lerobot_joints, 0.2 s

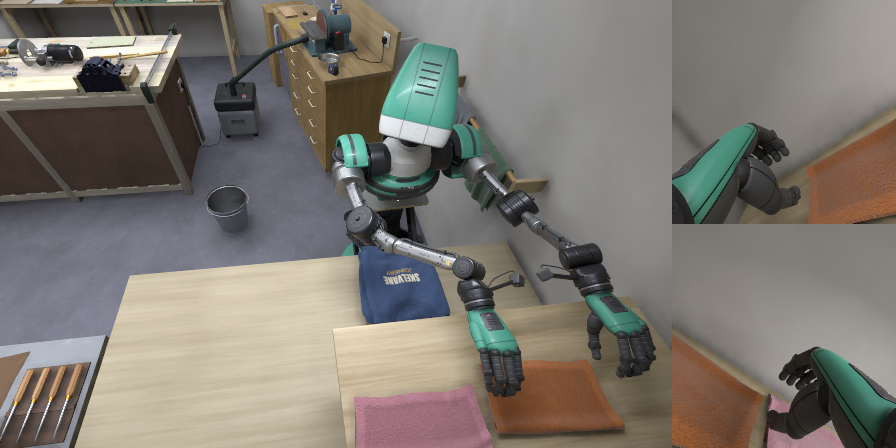R joints 95 4 -51 47 11 -55 45, 805 -65 433, 63 -4 -77, 77 -6 63, 44, tips 15 17 125, 21 76 125, 4 77 126, -13 77 122, -27 79 110. L joints 89 15 -38 52 24 -48 20, 816 172 440, 64 -3 -77, -77 4 -64, 43, tips 14 -18 125, 21 -76 125, 4 -76 126, -13 -77 121, -28 -79 109. Torso joints 245. Base. Camera 922 -437 1126, -63 13 -77, 18 98 2
{"right_j1.pos": 94.6, "right_j2.pos": 4.2, "right_j3.pos": -51.1, "right_j4.pos": 47.5, "right_j5.pos": 10.7, "right_j6.pos": -54.9, "right_j7.pos": 44.6, "right_grip.pos": 46, "right_thumb_x.pos": 15.1, "right_thumb_y.pos": 17.3, "right_thumb_z.pos": 124.6, "right_index_x.pos": 20.8, "right_index_y.pos": 76.3, "right_index_z.pos": 125.5, "right_middle_x.pos": 4.1, "right_middle_y.pos": 76.7, "right_middle_z.pos": 125.6, "right_ring_x.pos": -12.7, "right_ring_y.pos": 77.0, "right_ring_z.pos": 121.9, "right_little_x.pos": -27.1, "right_little_y.pos": 78.7, "right_little_z.pos": 109.6, "left_j1.pos": 89.5, "left_j2.pos": 15.2, "left_j3.pos": -37.7, "left_j4.pos": 51.7, "left_j5.pos": 24.3, "left_j6.pos": -47.5, "left_j7.pos": 20.5, "left_grip.pos": 45, "left_thumb_x.pos": 14.4, "left_thumb_y.pos": -17.9, "left_thumb_z.pos": 124.7, "left_index_x.pos": 21.1, "left_index_y.pos": -76.3, "left_index_z.pos": 125.4, "left_middle_x.pos": 3.6, "left_middle_y.pos": -76.3, "left_middle_z.pos": 125.6, "left_ring_x.pos": -12.7, "left_ring_y.pos": -76.8, "left_ring_z.pos": 121.4, "left_little_x.pos": -27.6, "left_little_y.pos": -78.7, "left_little_z.pos": 109.4, "t1.pos": 245.3, "forward.pos": 0.0, "left.pos": 0.0, "turn_left.pos": 0.0}

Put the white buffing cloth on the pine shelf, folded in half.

{"right_j1.pos": 94.5, "right_j2.pos": 4.4, "right_j3.pos": -50.9, "right_j4.pos": 48.2, "right_j5.pos": 10.9, "right_j6.pos": -55.6, "right_j7.pos": 44.4, "right_grip.pos": 46, "right_thumb_x.pos": 15.3, "right_thumb_y.pos": 16.9, "right_thumb_z.pos": 124.7, "right_index_x.pos": 20.8, "right_index_y.pos": 75.9, "right_index_z.pos": 125.5, "right_middle_x.pos": 4.2, "right_middle_y.pos": 77.1, "right_middle_z.pos": 125.5, "right_ring_x.pos": -12.6, "right_ring_y.pos": 77.5, "right_ring_z.pos": 121.9, "right_little_x.pos": -27.0, "right_little_y.pos": 78.9, "right_little_z.pos": 109.6, "left_j1.pos": 89.5, "left_j2.pos": 15.4, "left_j3.pos": -37.5, "left_j4.pos": 52.1, "left_j5.pos": 24.9, "left_j6.pos": -48.0, "left_j7.pos": 19.9, "left_grip.pos": 47, "left_thumb_x.pos": 14.5, "left_thumb_y.pos": -17.0, "left_thumb_z.pos": 124.7, "left_index_x.pos": 21.1, "left_index_y.pos": -76.9, "left_index_z.pos": 125.3, "left_middle_x.pos": 3.6, "left_middle_y.pos": -76.9, "left_middle_z.pos": 125.6, "left_ring_x.pos": -12.7, "left_ring_y.pos": -77.6, "left_ring_z.pos": 121.4, "left_little_x.pos": -27.5, "left_little_y.pos": -79.4, "left_little_z.pos": 109.4, "t1.pos": 245.3, "forward.pos": 0.1, "left.pos": 0.0, "turn_left.pos": 0.0}
